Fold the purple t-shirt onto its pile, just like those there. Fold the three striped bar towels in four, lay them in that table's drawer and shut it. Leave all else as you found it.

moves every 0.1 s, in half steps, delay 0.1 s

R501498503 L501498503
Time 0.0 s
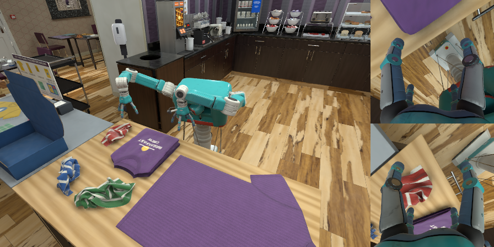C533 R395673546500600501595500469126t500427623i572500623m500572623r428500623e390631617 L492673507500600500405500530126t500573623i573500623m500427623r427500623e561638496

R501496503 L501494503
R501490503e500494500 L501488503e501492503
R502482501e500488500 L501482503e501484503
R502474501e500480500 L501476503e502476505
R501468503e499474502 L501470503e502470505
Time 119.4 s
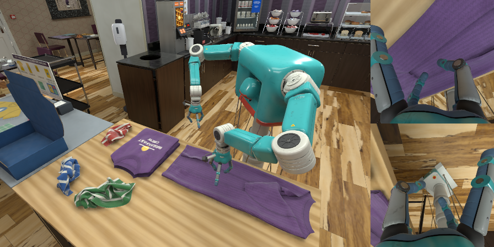C533 R513680524500600500598500521039t500474623i597500608m500527623r405500610e518586584 L537674406500600500406500533030t500522623i596500608m500479623r405500610e574597349

R502498500e501512506 L502498500e501516494
Re501514506 Le501516494
Re501512506 Le501514496
R502498500e501510504 L502498500e500512498
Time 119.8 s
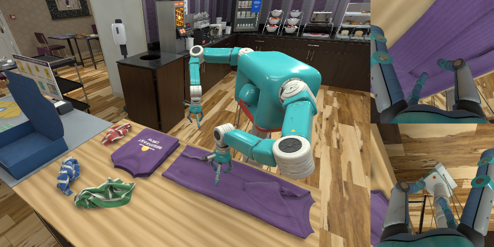C533 R513680524500600500598500521039t500474623i597500608m500527623r405500610e518589585 L537674406500600500406500533030t500522623i596500608m500479623r405500610e574600348

R500498500e502506502 Le500506498
Re500506500 L502500498
hold
hold
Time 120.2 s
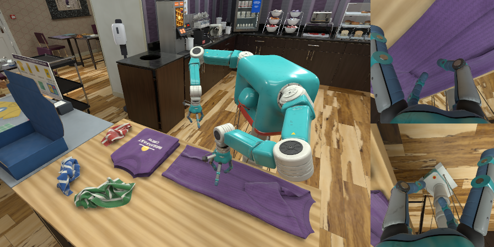C533 R513680524500600500598500521039t500474623i597500608m500527623r405500610e519589586 L537674406500600500406501533030t500522623i596500608m500479623r405500610e574601347

R500498490500492500500t500501500m500499500r499500499 L489498504500502500500t500502500m500498500
R499498477500482500500t500502499i499500501m500497499 L476500505m500497500
R495496466500474500500t500509497i497500503m500487496r501500500 L466500507500502502500
R492496461500468500500t500502499i499500500m500497499r498500498 L460500506500502502500
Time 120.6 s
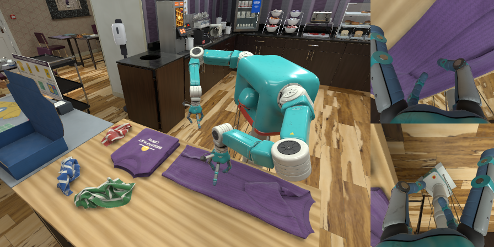C533 R513680521500600500595500530036t500475622i596500608m500525622r406500610e517590582 L534674407500600500406501534033t500523623i596500608m500477623r405500610e571602349

R492496459500466500500t500508498i498500502m500489496r499500499 L458500507500504500500
R494496460500466500500t500499501i501500499m500501501r496500497 L458500507
R494496460500466502500t500504499i500500499m500493498r499500499 L459500508500502500500
R494496462500466502500t500495502i503500497m500507503r497500497 L461500508500504500500
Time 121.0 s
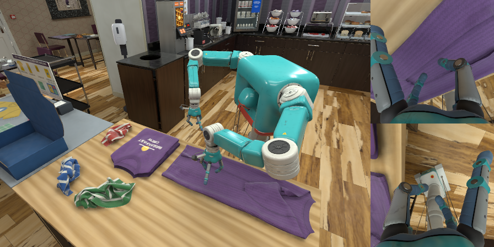C533 R511680513501600500586499550022t500481621i594500611m500517620r407500611e515590576 L525674408500600500407500536035t500524623i596500608m500476623r405500610e567604352

R494496464500466500500m500507503 L461500508
R494496464500466500500i502500498 L459500508500502502500
R494496464500466500500i502500498 L461500508500504502500
R495496466500466500500 L464502506
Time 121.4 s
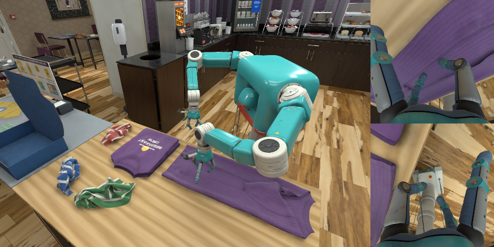C533 R509679504500600500568500573033t500477623i593500612m500523623r404500609e513592566 L515675410500600500407500538035t500524623i596500608m500476623r405500610e560606357

R495496466500466500500i502500498 L466502507500502500500
R495496468500468500500 L465502509502502500500
R494498470498468502500i504500496 L465502509502504500500
R494498470498466502500e499502469 L466502507500504502500
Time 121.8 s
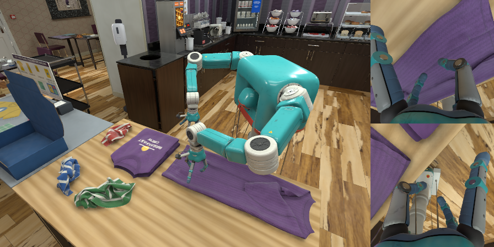C533 R507679497500600501548499588034t500476623i591500613m500524623r404500608e513593560 L507676411500600500408500540035t500524623i596500608m500476623r405500610e556607361

R496498472500466500500 L468502507
R498496473500466500500 L468502507500502500500
R495496474500466500500 L470502508500504500500
R495498476500466500500 L472502508
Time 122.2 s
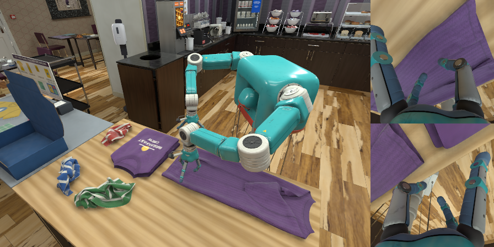C533 R506679490500600500523500597034t500476623i592500612m500524623r404500608e513593554 L499677413500600500409500542035t500524623i596500608m500476623r405500610e551609366

R497498477500466500500 L472502506500502502500
R496498479500468502500 L472504506
R496498479500468502500 L474504509500502500500
R496500481500466500500 L474504509
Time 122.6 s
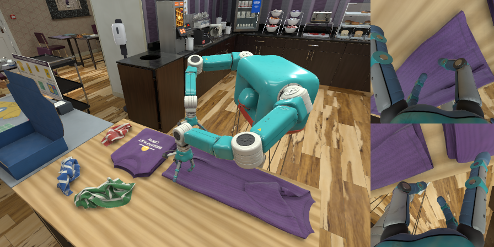C533 R505679485500600500498500600034t500476623i592500612m500524623r404500608e513594549 L493679414500600500410500543035t500524623i596500608m500476623r405500610e547610370

R496502481500466500500 L474504507500502500500
R498504481500466500500 L474506507
R498504481500466500500 L476506509500502502500
R498504481500466500500 L476506507500504502500
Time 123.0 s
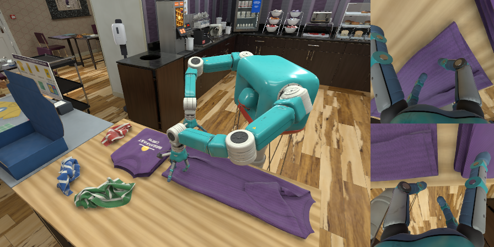C533 R504680481500600500473500596034t500476623i592500612m500524623r404500608e514596545 L487680416500600500411500545035t500524623i596500608m500476623r405500610e544611375

R498506481500466502500 L476506507
R498508483498468502500 L478506507500502500500
R497508485498468500500 L478508507
R497508485500466500500 L478510507500502500500
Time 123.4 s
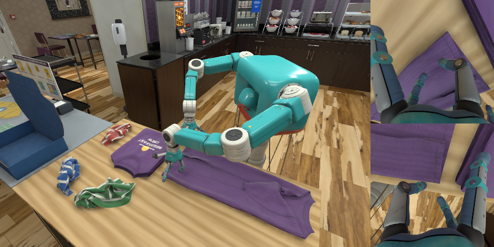C533 R503682477500600500450500586034t500476623i592500612m500524623r404500608e515599542 L481682417500600500412500547035t500524623i596500608m500476623r405500610e541613381

R497508485500466500500 L478510507
R497508485500466500500 L480508506500502502500
R499510487500466502500 L480508508
R501510488500466502500 L480508508500502500500
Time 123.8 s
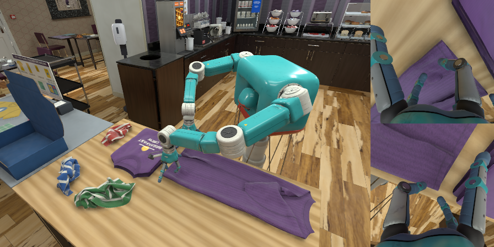C533 R502685474500600500429500570034t500476623i592500612m500524623r404500608e516601538 L477685419500600500412500548035t500524623i596500608m500476623r405500610e538614387

R498510489500470500500 L484508507500502500500
R498508491500474500500 L487508505
R499506494500478500500 L491506504500502500500
R500502498500484500500 L493502503
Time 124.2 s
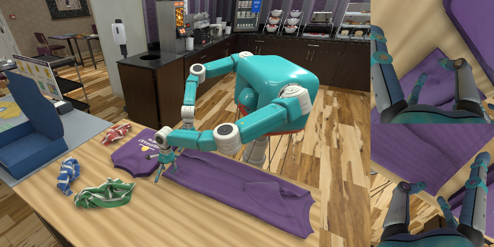C533 R501687472500600500415500553034t500476623i592500612m500524623r404500608e517604535 L473687420500600500413500549035t500524623i596500608m500476623r405500610e537615392

R502500498 L498500502
hold
hold
hold
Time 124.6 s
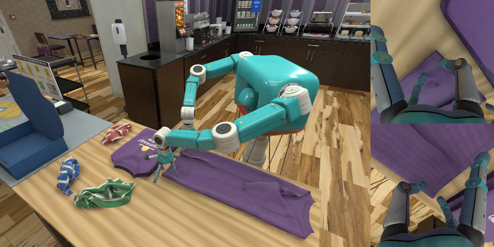C533 R501688471500600500413500549034t500476623i592500612m500524623r404500608e517604535 L472688420500600500413500549035t500524623i596500608m500476623r405500610e536616393

R502504502 L503504503
R503510503 L505510503
R505516503500500502500 L507516504
R505518503 L507518506
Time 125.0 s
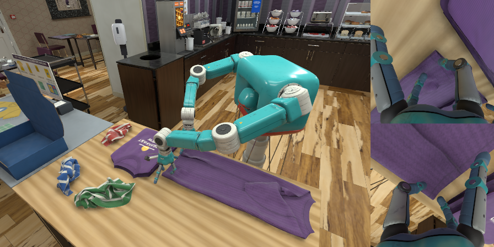C533 R501690472500600500413500549034t500476623i592500612m500524623r404500608e517605535 L473690421500600500413500549035t500524623i596500608m500476623r405500610e537617393

R505520505 L507518508
R503516505 L507516506
R503512503 L505514503
R502508500 L503508503
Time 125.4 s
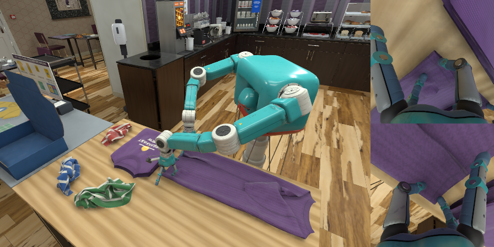C533 R502694473500600500413500549034t500476623i592500612m500524623r404500608e517608535 L474695422500600500413500549035t500524623i596500608m500476623r405500610e537619394

R502504500 L504502501
hold
hold
hold
L502498500
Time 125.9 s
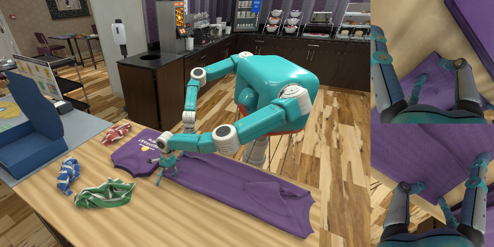C533 R502695473500600500413500549034t500476623i592500612m500524623r404500608e518609535 L474695422500600500413500549034t500524623i596500608m500476623r405500610e537619394

R502500500 L502500500
R502502500 L502502500
R502502500 L502504500
R502502500 L502504500
R502502500
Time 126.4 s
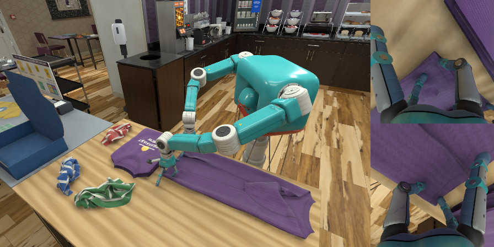C533 R502696473500600500413500549034t500476623i592500612m500524623r404500608e518609535 L474696422500600500413500549034t500523623i596500608m500476623r405500610e537620395

R500502500
R500502500 Lt500501501
R502502500 L502502500
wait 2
Rt500499501
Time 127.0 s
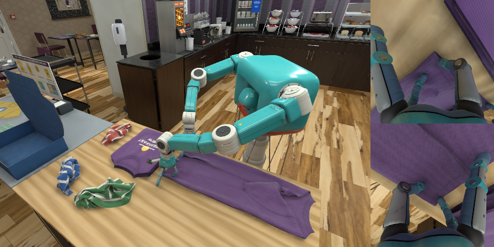C533 R502697473499600500413499549033t500476623i592500612m500523623r404500608e518609535 L474696422500600500413500549034t500523623i596500608m500476623r405500610e537620395

R502502500m500501501
hold
Rm500502501 Lm500500501
L502502500500500500500
hold
Rt500505500m500496500 Lt500495500m500505500
Lm500506500
Rt500506500m500496500 Lt500495500
Rt500506500m500496501 Lt500495500m500506500
Rt500506500m500496501 Lt500495500m500506500
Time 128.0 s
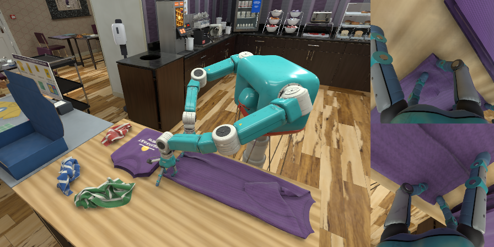C533 R502697473499600500413500549025t500481624i592500612m500520623r404500608e518609535 L474696422500600500413500549025t500519623i596500608m500481623r405500610e537620395

Rt500506499m500495500 Lt500495500m500506500
Rt500506500m500494500 Lt500495500m500506500
Rt500506500m500494500 Lt500495500m500507499
R502502500t500506499m500494499 Lt500495500m500507499
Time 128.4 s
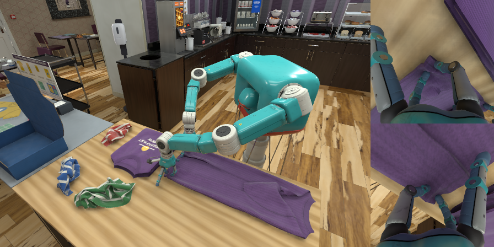C533 R502696473499600500413500549016t500487624i592500612m500516624r404500608e518609535 L474696422500600500413500549015t500513623i596500608m500485624r405500610e537620395

Rt500507496m500491496 Lt500494500m500507499
R500502502t500516491i502500498m500479488r503500503 L502502500t500494499m500505499
Rt500522485i499500501m500471479r505500504 Lt500495499m500502499
Rt500520485i497500503m500473478r505500504 Lt500490494i498500502m500517491r500500499
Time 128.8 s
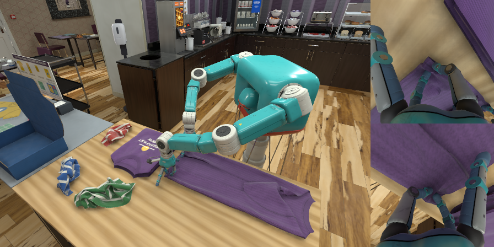C533 R502697473500600500413500549000t500494621i592500613m500508621r405500609e518610535 L474696422500600500413500549007t500508624i596500608m500488625r405500610e537620395

R500500500i496500503r505500504 Lt500482488i496500504m500529481r502500502
R500502500i496500503r505500504 L502502500t500476482i495500504m500535471r505500504
Ri496500503r506500504 Li495500504r505500504
Rr506500504 Li495500504r505500504
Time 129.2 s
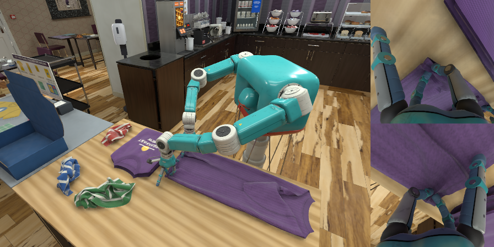C533 R502697473500600500413500549000t500495621i587500616m500508620r411500615e518610535 L474696422500600500413500549003t500507623i592500612m500490623r409500613e537620395

Rr506500504 L500502500i495500504r505500504
R500502500r506500503 Li494500504
Rr506500503 L502504500i494500504
Li495500503
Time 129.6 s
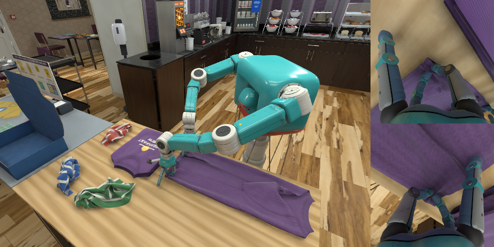C533 R502697473500600500413500549000t500495621i585500618m500508620r419500619e518610535 L474696422500600500413500549003t500506623i586500617m500490623r414500617e537620395

Rr505500502 L502502500i495500503
hold
Li496500502
hold
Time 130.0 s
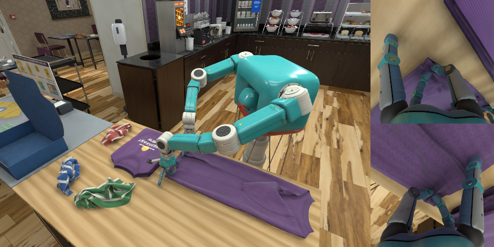C533 R502697473500600500413500549000t500495621i585500618m500508620r424500621e518610535 L474696422500600500413500549003t500506623i580500620m500490623r415500617e537620395

Li497500501
Li497500501
Li497500501
hold
L502504500
hold
hold
R500504500
L502502500
R500502500
Rm500473479
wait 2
R500492502 L500494500
R500480502 L500486500
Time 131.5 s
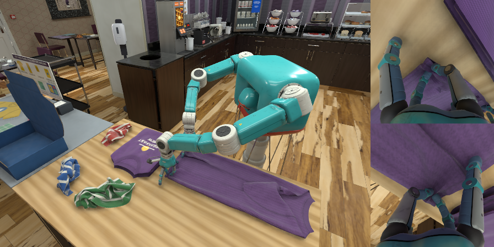C533 R502697473500600500413500549000t500495621i585500618m500508620r424500621e518610535 L474696422500600500413500549003t500506623i576500622m500490623r415500617e537620395

R500468502 L500474500
R500458500 L500464500m500533472
R500456500502500502500 L500460502502500502500
R500456502503500505500 L497460503503500505500
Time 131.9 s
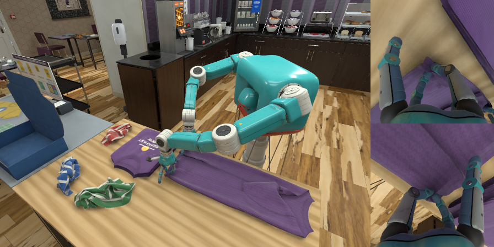C533 R502690473499600500413499549000t500495621i585500618m500508620r424500621e517604536 L473690422500600500413500549003t500506623i576500622m500491623r415500617e537616392

R497458503505500507500 L497458503505498507500
R495458503506500510500 L497458503506498511500
R495462503506500511500 L495462503508500512500
R495466505506500511500 L495466503506500510500
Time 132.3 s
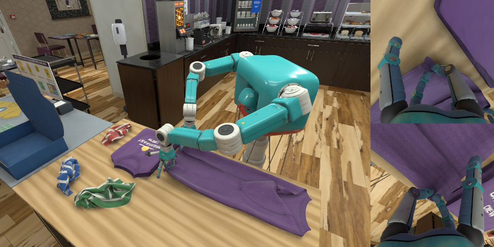C533 R500682473493600504413492549000t500495621i585500618m500508620r424500621e516597536 L472682423493600504413492549003t500507623i576500622m500491623r415500617e538613386

R495474505505500507500 L495472505505500507500
R497480503503500505500 L495478503503500507500
L500488502
hold
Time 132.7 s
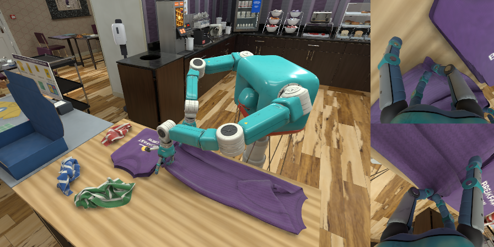C533 R499677474488599506414486549000t500495621i585500618m500508620r424500621e516594536 L471677424488599507414486548002t500507623i576500622m500491623r415500617e539611384

L500496500m500533473
hold
hold
R502496500
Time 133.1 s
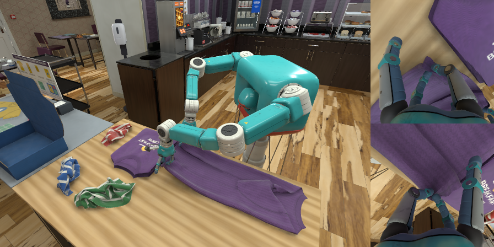C533 R499677474488599506414486549000t500495621i585500618m500508620r424500621e516594536 L471677424488599507414486548002t500507623i576500622m500491623r415500617e539611384

hold
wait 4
R495486505503500505500 L495484503503500503500
R488472508505500507500 L488470508505500507500
R481458510506500510500 L481458510506500511500
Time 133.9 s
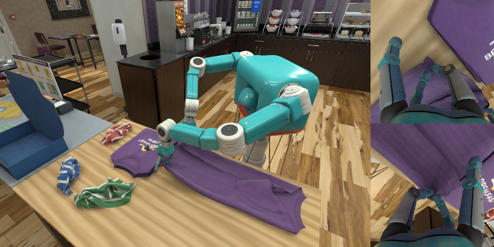C533 R498674475485599508414483548000t500495621i585500618m500508620r424500621e515592536 L469674424485599508414483548002t500507623i576500622m500491623r415500617e539610384

R479452512508500512500 L479452514508500512500
R477448513507500514500 L476448515508500512500t500477482
R477448513507500514500 L477446513507500514500
R477448513509500514500 L477446513507500514500
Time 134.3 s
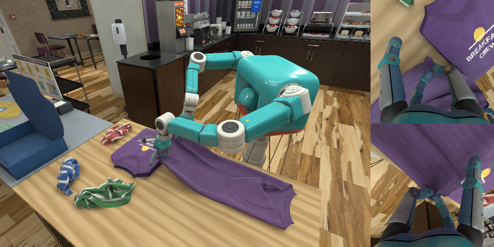C533 R492664478476596513416473547000t500495621i585500618m500508620r424500621e516584537 L464664428476596514416473547002t500507623i576500622m500491623r415500617e538606383

R477448513509500514500 L477446511509500514500
R477446511507500514500 L477446511509500514500
R479446512507500514500 L477446513507500514500
R479446512508500512500 L479446514506500511500
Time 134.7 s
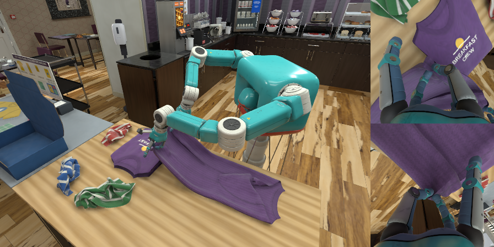C533 R487654480468593518419463545000t500495621i585500618m500508620r424500621e516578537 L459654430468593519419463545002t500507623i576500622m500492623r415500617e538604382

R481446514508500512500 L481446512506500511500
R479446512506500511500 L479444512508500512500
R481446512506500511500 L479444512508500512500
R481444510508500512500 L481446510506500511500
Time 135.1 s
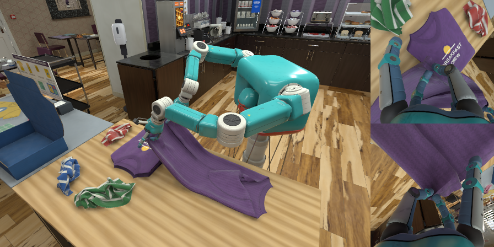C533 R481642483459588523423453543000t500495621i585500618m500508620r424500621e518570537 L453642433459588524423453543002t500508623i576500622m500492622r415500617e537599383

R481444510508500512500 L481444510506500511500
R481450510506500511500 L484448509506500511500
R486454509504500509500 L486454509506500510500
R490462508505500507500 L488464508505500507500
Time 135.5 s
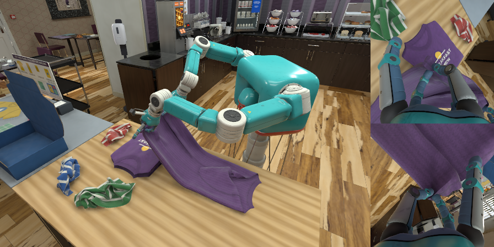C533 R477631486452583527427445541000t500495621i585500618m500508620r424500621e520564538 L449631435452583528427445541002t500508623i576500622m500492622r415500617e536595384

R493472505503500505500 L493474505503500507500
L497484503
hold
hold
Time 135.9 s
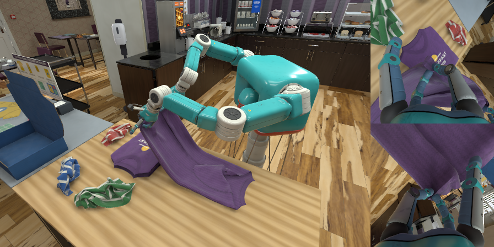C533 R476628486450582528428443540000t500495621i585500618m500508620r424500621e520562538 L447628436450582528429442540002t500508623i576500622m500493622r415500617e536594385

hold
hold
R502496500
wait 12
Re492516507
Re487528512 L504496499
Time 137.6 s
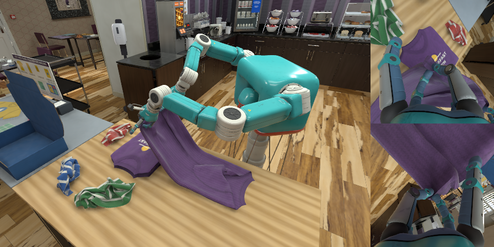C533 R476628486450582528428443540000t500495621i585500618m500508620r424500621e520564538 L447628436450582528429442540002t500508623i576500622m500493622r415500617e536594385

R511498494 L514498493500500498500
R526498485 L526498483498500498500
R545496473498500498500 L543496473497500497500
R555496465497500495500 L554498467497500495500
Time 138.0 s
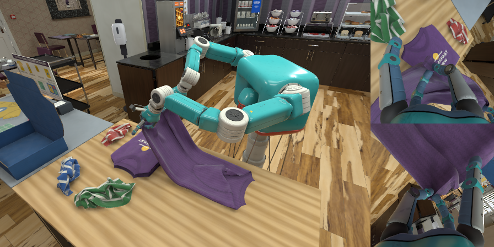C533 R481628483451583528428444540000t500495621i585500618m500508620r424500621e519565537 L452628432451583527428444541002t500508623i576500622m500493622r415500617e539594379

R559498464497500495500 L559498464497500493500
R559500464497500493500 L557498463497500493500
R557500463497500493500 L558500461497500493500
R559500464497500495500 L559502464497500495500
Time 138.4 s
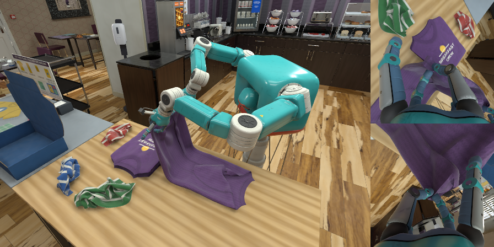C533 R491628476454585526426447541000t500495621i585500618m500508620r424500621e521565533 L463628425455585526426448542002t500508623i576500622m500493622r415500617e544593371

R559504464497500495500 L559506464497500495500
R559508464497500495500 L559508464497500495500
R554512467 L554510467497500495500
R550512470498500498500 L548510469499500496500
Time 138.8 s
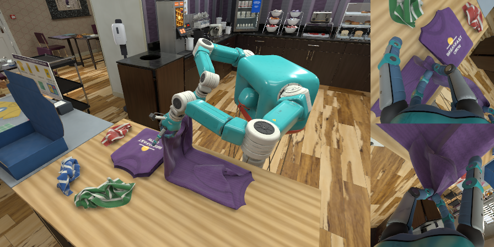C533 R505631467457587524424451542000t500495621i585500618m500508620r424500621e524566524 L477631417458587524424452543002t500508623i576500622m500492622r415500617e556593359

R540508476498500498500 L540508476
R530506484498500498500 L530506484498500498500
R518504492 L518502492
R507500497
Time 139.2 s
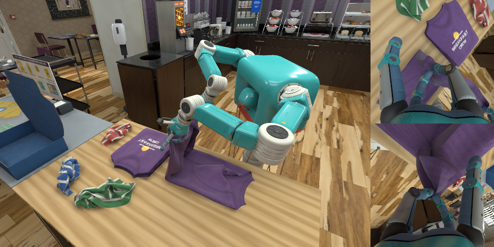C533 R512633463458588523423452543000t500495621i585500618m500508620r424500621e525567520 L483633413459588523423453543002t500508623i576500622m500492622r415500617e561592355

L502498500
hold
hold
hold
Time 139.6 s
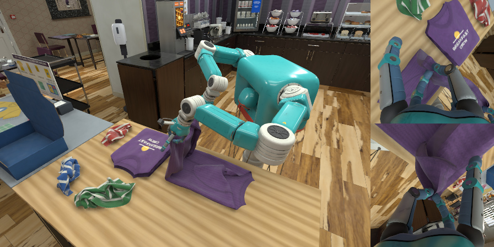C533 R512633463459588523423452543000t500495621i585500618m500508620r424500621e525567520 L483633413459588523423453543002t500508623i576500622m500492622r415500617e561592355

R502498502 L500498502 B500500501
R501498504 L497498503 B500500504
R499496504500502500500 L499496506500502500500 B500500507
R499496504 L499496506 B500500510
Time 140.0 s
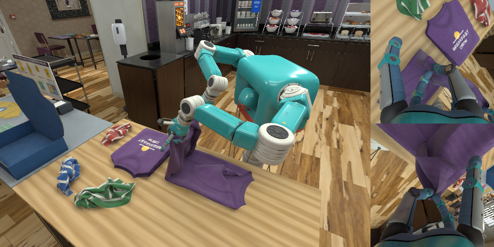C533 R511633463459588523423453543000t500495621i585500618m500508620r424500621e525567520 L483633413460589523423453543002t500508623i576500622m500492622r415500617e561593355

R501496504500502500500 L499496506 B499500512
R500498508500502500500 L496496509500502500500 B499501513
R499498512500504500500 L492496515500504500500 B500501515
R495498513500504500500 L487496517500504500500 B500502516
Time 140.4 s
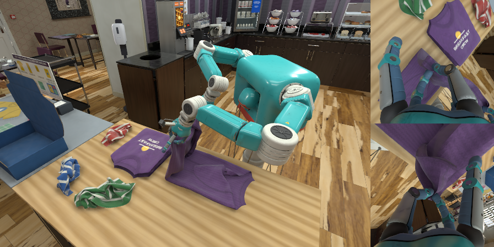C533 R512633462458588523422453542000t500495621i585500618m500508620r424500621e523567519 L485633411459589522422454542002t500508623i576500622m500492622r415500617e564593356

R494496515500504500500 L484498521500506500500 B499503517
R497496518500506500500 L485496523499506502500 B499503519
R496496520500508500500 L486496527499506502500 B499504521
R494498521500508500500 L482496526500506500500 B499505521
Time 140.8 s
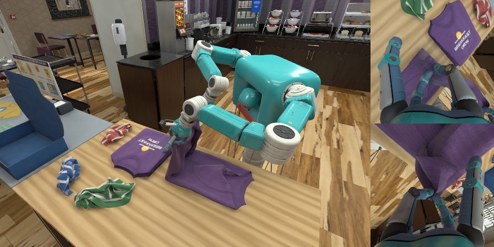C533 R512633461458588522422453541000t500495621i585500618m500508620r424500621e521567517 L485633410458588522422453541002t500508623i576500622m500492622r415500617e567594357

R491498522500508500500 L478498529500508500500 B498506522
R492498523500508500500 L479498531500508500500 B498507524
R496496524499508502500 L480496533500508500500 B499507526
R494496521499508502500 L480496531500508500500 B499508526
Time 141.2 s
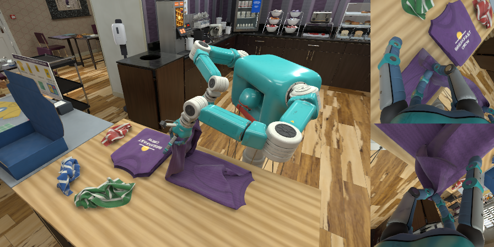C533 R513633460458588522422453540000t500495621i585500618m500508620r424500621e517566516 L486633409459589521421454541002t500508623i576500622m500492622r415500617e570595361

R490498524500508500500 L476498533500508500500 B499510525
R490498528500510500500 L476496538500510500500 B499510526
R492496529500510500500e492492518 L475494537501510503500 B499512524
R491496529502510501500 L473496538501510503500 B498513524
